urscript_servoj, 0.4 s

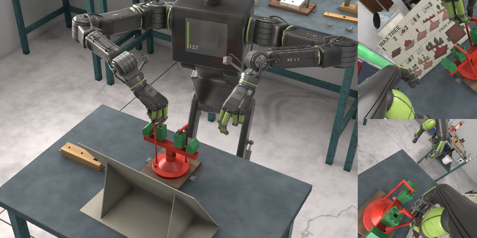R joints 100 34 -95 91 115 -56 -33, 501 -42 225, 6 1 -100, 12 99 1, 2, tips 14 36 125, 24 55 125, 6 53 126, -10 42 58, -22 41 53. L joints 110 62 -100 123 77 -65 45, 456 200 239, 0 1 -100, -94 34 0, 63, tips 15 -8 125, 24 -86 125, 6 -85 126, -10 -40 66, -21 -39 60. Torso joints 468. Base. Camera 1808 512 1327, -74 -27 -61, -34 94 -1
servoj([1.7512, 0.5986, -1.6556, 1.5839, 2.0044, -0.9811, -0.5756]) # right
rq_move(248) # right
set_thumb([0.014, 0.036, 0.125]) # right
set_index([0.024, 0.055, 0.125]) # right
set_middle([0.006, 0.053, 0.126]) # right
set_ring([-0.010, 0.042, 0.058]) # right
set_little([-0.022, 0.041, 0.053]) # right
servoj([1.9277, 1.0867, -1.7368, 2.1395, 1.3462, -1.1316, 0.7847]) # left
rq_move(89) # left
set_thumb([0.015, -0.008, 0.125]) # left
set_index([0.024, -0.086, 0.125]) # left
set_middle([0.006, -0.085, 0.126]) # left
set_ring([-0.010, -0.040, 0.066]) # left
set_little([-0.021, -0.039, 0.060]) # left
set_torso([0.468])
set_base([0.000, 0.000, 0.0000])

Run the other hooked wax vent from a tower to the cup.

servoj([1.7490, 0.6092, -1.6624, 1.6028, 1.9845, -0.9584, -0.5517]) # right
rq_move(254) # right
set_thumb([0.014, 0.045, 0.122]) # right
set_index([0.023, 0.051, 0.124]) # right
set_middle([0.006, 0.048, 0.123]) # right
set_little([-0.021, 0.041, 0.053]) # right
rq_move(88) # left
set_little([-0.022, -0.039, 0.060]) # left
set_base([0.000, 0.000, -0.0003])
